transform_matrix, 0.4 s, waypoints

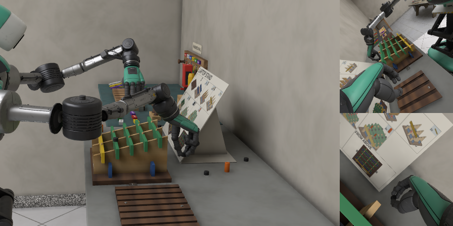R 694 -90 53, -1 0 -100, 99 12 -1, 7, tips 15 35 124, 24 58 125, 7 57 125, -10 40 64, -21 39 57. L 586 255 139, 0 0 -100, 9 100 0, 18, tips 15 -31 124, 23 -64 126, 6 -63 125, -10 -40 66, -22 -39 59. Base. Camera 227 -1507 531, 28 93 -23, 96 -28 3
right matrix: -0.124 0.992 -0.007 0.694 0.992 0.124 0.004 -0.090 0.005 -0.006 -1.000 0.053; gripper: 0.007; thumb: 0.015 0.035 0.124; index: 0.024 0.058 0.125; middle: 0.007 0.057 0.125; ring: -0.010 0.040 0.064; little: -0.021 0.039 0.057
left matrix: -0.996 0.090 -0.004 0.586 0.090 0.996 0.001 0.255 0.004 0.001 -1.000 0.139; gripper: 0.018; thumb: 0.015 -0.031 0.124; index: 0.023 -0.064 0.126; middle: 0.006 -0.063 0.125; ring: -0.010 -0.040 0.066; little: -0.022 -0.039 0.059
base: 0.000 0.000 0.000

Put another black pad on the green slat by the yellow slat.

right matrix: -0.432 0.902 -0.002 0.639 0.902 0.432 0.004 -0.064 0.005 0.000 -1.000 0.153; gripper: 0.000; thumb: 0.016 0.046 0.121; index: 0.023 0.053 0.124; middle: 0.006 0.052 0.123; ring: -0.010 0.040 0.059; little: -0.020 0.040 0.054
left matrix: -0.996 0.084 -0.005 0.587 0.084 0.996 0.002 0.256 0.005 0.001 -1.000 0.140; thumb: 0.015 -0.030 0.124; index: 0.023 -0.063 0.125; ring: -0.010 -0.040 0.065
